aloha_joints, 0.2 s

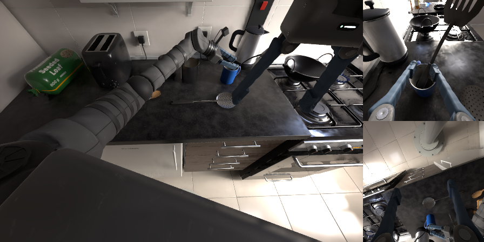R joints 115 32 -72 119 -104 133 -143, 327 -94 1218, 0 0 -100, -16 99 0, 124. L joints 67 10 -44 51 -113 65 -77, 787 -35 1026, 40 -78 -49, -92 -34 -21, 36. Camera 88 23 1416, 54 18 -82, 32 -95 0
[1.163, 0.175, -0.772, 0.896, -1.970, 1.137, -1.339, 0.29, 2.008, 0.562, -1.250, 2.078, -1.813, 2.324, -2.497, 1.00]

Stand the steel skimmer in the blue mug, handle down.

[1.151, 0.244, -0.773, 1.004, -1.977, 1.168, -1.290, 0.29, 2.009, 0.562, -1.250, 2.079, -1.813, 2.324, -2.496, 1.00]
